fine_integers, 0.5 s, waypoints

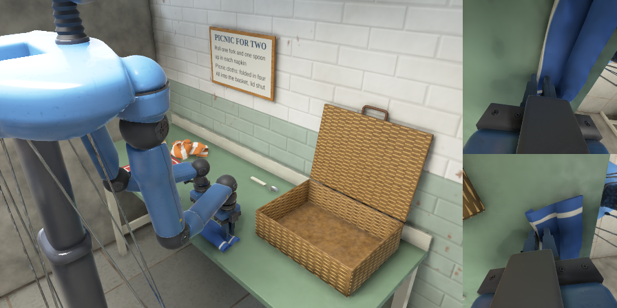R 425 -90 838, 0 0 -100, -100 1 0, 17. L 431 75 838, 0 0 -100, -100 0 0, 14. Base. Camera -274 -946 1772, 57 67 -47, 75 -66 -3
42507,-8982,83774,-22102,22286,61,1662,43126,7518,83823,-22180,22227,29,1434,0,0,0

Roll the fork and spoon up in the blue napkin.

42515,-8990,83607,-22201,22189,64,1362,43158,7488,83281,-22183,22229,43,1434,-4,-11,-2
